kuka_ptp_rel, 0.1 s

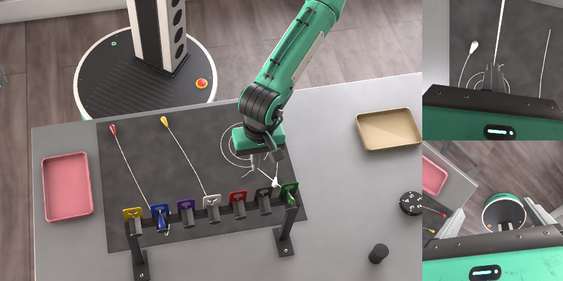R joints 93 10 -83 77 -89 98 -112, 626 37 216, 0 0 -100, 0 -100 0, 110. L joints 54 93 -67 98 82 -70 46, 465 665 65, 13 11 -98, 62 -78 0, 0. Torso joints 640. Camera 1053 848 1225, -44 -23 -87, -48 88 1

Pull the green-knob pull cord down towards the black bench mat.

L: PTP_REL {A1 -0.17, A2 -1.81, A3 0.10, A4 -3.22, A5 -0.13, A6 0.26, A7 -1.63}
